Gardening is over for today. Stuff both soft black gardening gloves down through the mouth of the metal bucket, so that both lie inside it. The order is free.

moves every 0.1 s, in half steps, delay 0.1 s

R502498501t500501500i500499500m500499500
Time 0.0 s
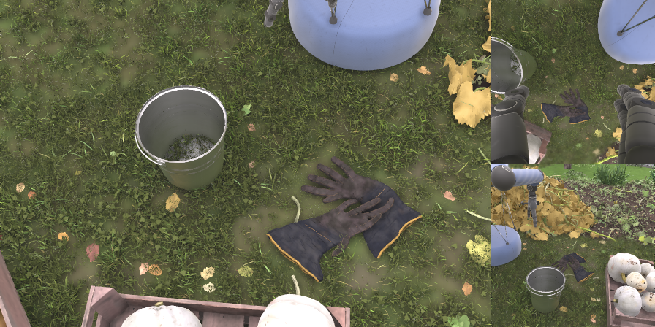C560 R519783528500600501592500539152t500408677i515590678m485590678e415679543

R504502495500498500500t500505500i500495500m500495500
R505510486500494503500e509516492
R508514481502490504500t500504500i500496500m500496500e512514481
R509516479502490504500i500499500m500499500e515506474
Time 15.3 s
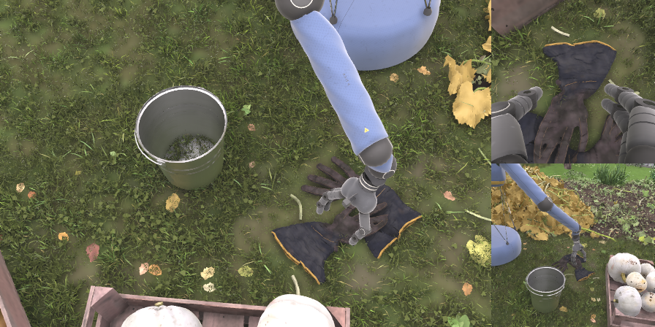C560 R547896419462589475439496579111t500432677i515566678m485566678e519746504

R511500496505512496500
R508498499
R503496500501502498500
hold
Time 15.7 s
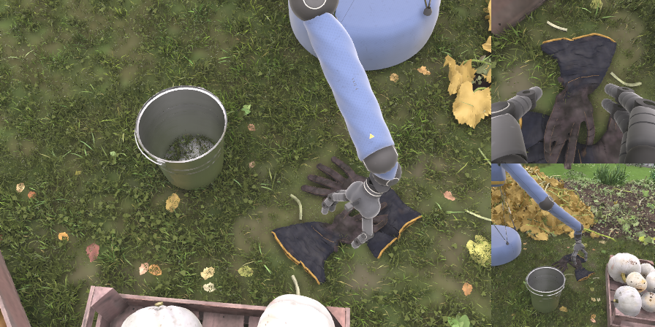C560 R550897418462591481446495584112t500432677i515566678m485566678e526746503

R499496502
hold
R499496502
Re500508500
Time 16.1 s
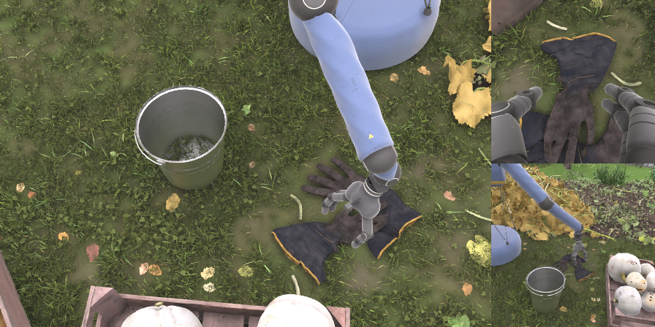C560 R550897418463591481446495584112t500432677i515566678m485566678e526746503

R502494501e491516498
Re482522497
Re479524494
Re478526493
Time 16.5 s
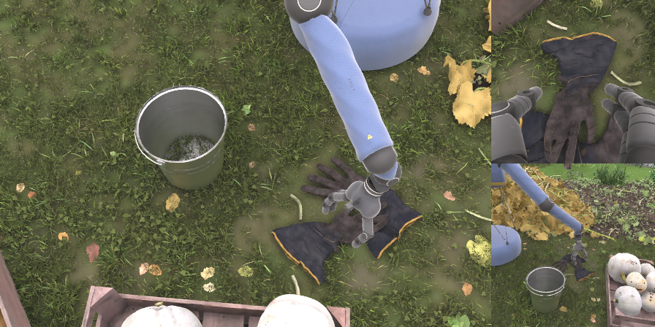C560 R550896419463591481446495584112t500432677i515566678m485566678e522749503

Re478528493
Re479530494
Re481530495
Re484530495
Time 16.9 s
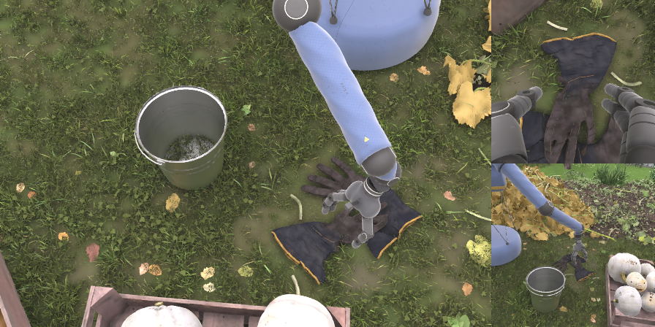C560 R550896418463591480446496584112t500432677i515566678m485566678e515754502

Re488524493
R500498500e495522496
Re500518497
hold
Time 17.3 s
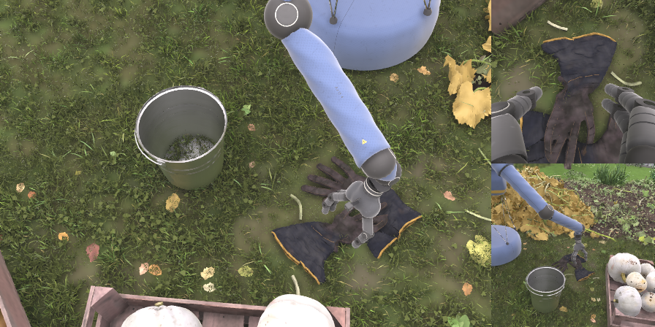C560 R550896418463591480446496584112t500432677i515566678m485566678e510759501

hold
hold
hold
R496510502
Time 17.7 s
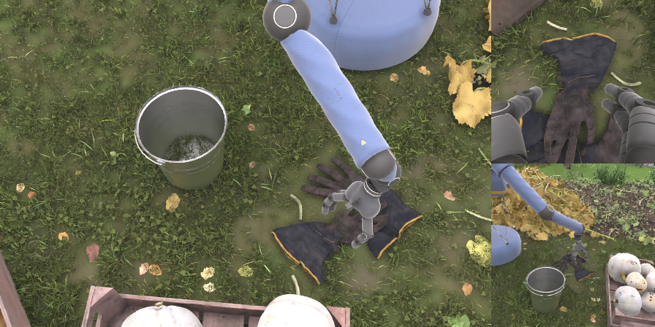C560 R550896418463591481446495584112t500432677i515566678m485566678e510760501

R490524503
R486536505
R486540505499500502500
R489536504
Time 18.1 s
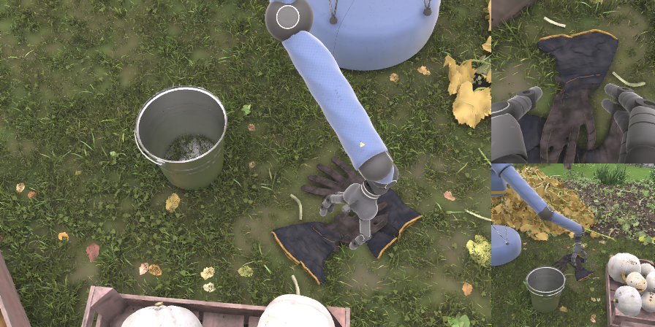C560 R548901419463591481446495584112t500432677i515566678m485566678e512761501

R495530504
R496526502
R497526500
R500522500
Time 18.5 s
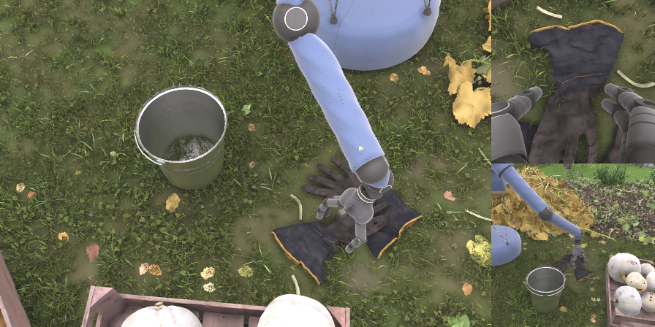C560 R546909419462590481446495584112t500432677i515566678m485566678e516764503

R502518501
R499508502
hold
hold
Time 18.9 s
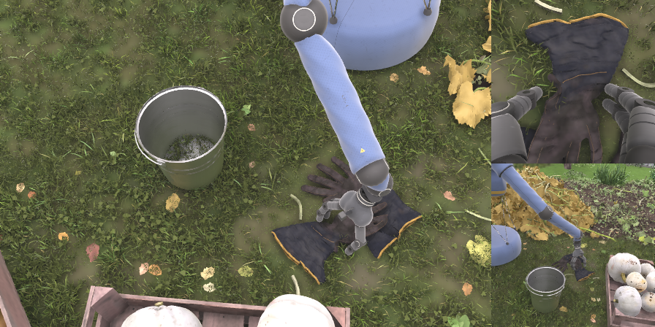C560 R546913419462590481446495584112t500432677i515566678m485567678e520765503

hold
R498504503t500504500i500498500m500497501
R498502503t500509501i500494501m500493501
Rt500518500i500488501m500487501
Rt500526500i500482501m500480501
R498502503500500500500t500525499i500484500m500478501
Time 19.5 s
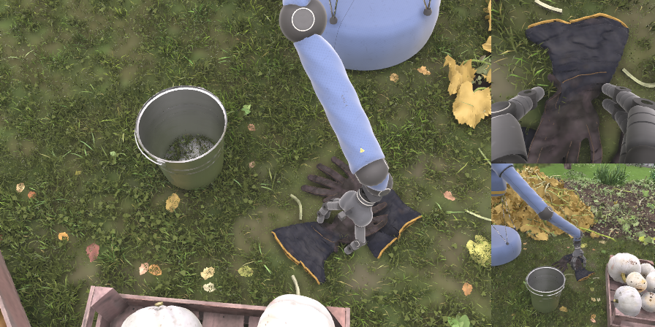C560 R546912419462591481446495584101t500439677i515559679m485567678e520765503

Rt500519498i500487499m500478500
Rt500513498i500489499m500479500
Rt500516497i500484498m500472498
R503502500498500499500t500509498i500488498m500476498
